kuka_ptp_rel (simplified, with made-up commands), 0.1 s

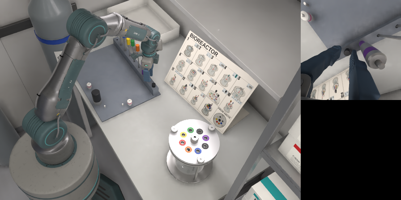R joints 9 36 97 0 48 61, 596 -90 81, -1 0 -100, 94 34 -1, 28. Torso joints 174. Base. Camera -248 -668 1223, 50 34 -80, 56 -83 0

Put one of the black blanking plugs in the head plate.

PTP_REL {A1 0.01, A2 0.27, A3 0.15, A4 0.00, A5 -0.43, A6 -0.01}
